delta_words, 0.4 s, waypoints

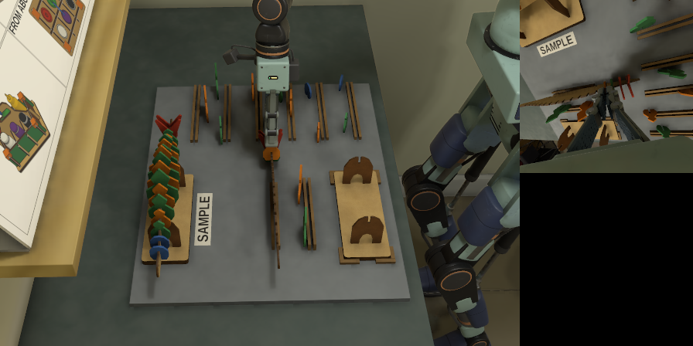R 15 998 1067, -1 97 -24, -3 24 97, 3. Base. Camera 1097, -1 72 70, 100 1 0

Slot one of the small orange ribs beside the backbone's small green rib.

R right 2 down 3 tipaway 0 close 2 B500500500
